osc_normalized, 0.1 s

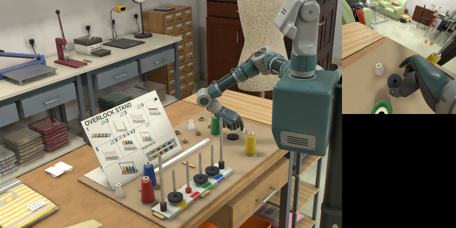R 437 -452 70, 0 -41 -91, -100 0 0, 49, tips 15 3 124, 15 91 126, 6 44 74, -10 40 66, -22 39 60. Base. Camera -174 1250 941, 44 -80 -40, -89 -46 -6

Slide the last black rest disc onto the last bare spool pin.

[0.000, -0.002, -0.031, 0.000, 0.000, 0.000, -0.03, 0.000, 0.000, 0.000, 0.000, 0.000, 0.000, 0.000, 0.000, 0.000, 0.000, 0.000, 0.000, 0.000, 0.000, 0.000, 0.000, 0.000, 0.000]
